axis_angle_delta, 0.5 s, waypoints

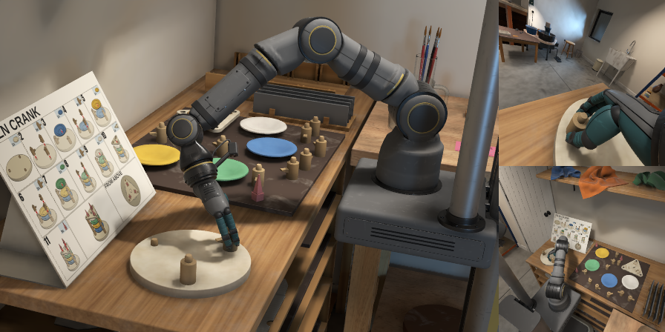R 352 304 906, -33 -16 -93, -45 89 1, 32, tips 12 16 105, 17 61 106, 3 61 105. Base. Camera -5 1542 1589, 24 -89 -39, -96 -28 6

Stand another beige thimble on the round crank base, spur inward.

position: -0.1 -1.3 3.9; rotation: -0.12 -0.09 0.99 0.2; gripper: 3.9; thumb: 0.1 -0.3 0.0; index: 0.0 0.5 0.0; middle: 0.0 0.4 0.0
base: 0.0 0.0 0.0
